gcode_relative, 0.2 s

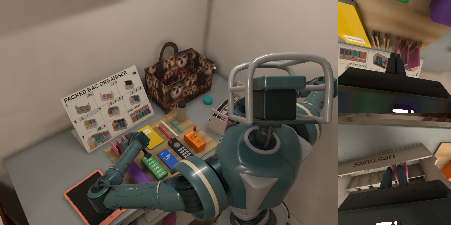R 391 -329 62, 30 11 -95, -33 95 1, 16. L 557 206 69, 65 5 -76, -8 100 0, 3. Base. Camera -213 490 1102, 58 -40 -72, -56 -83 1

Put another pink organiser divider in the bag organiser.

T1 G91 G1 X0.0 Y0.0 Z2.4
T2 G91 G1 X-0.4 Y-0.5 Z1.8 A0.0 B0.0 C0.0 S0.0
